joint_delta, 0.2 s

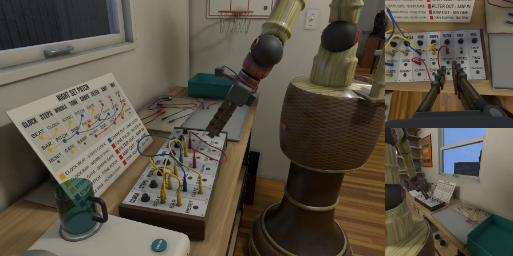R joints -39 7 51 85 -52 30 -79, 563 288 972, 45 -14 -88, -31 -95 0, 17. Torso joints 288. Base. Camera 687 1012 1318, -7 -90 -42, -100 8 0

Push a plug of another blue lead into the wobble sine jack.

R535575365537790516208507 B500500500
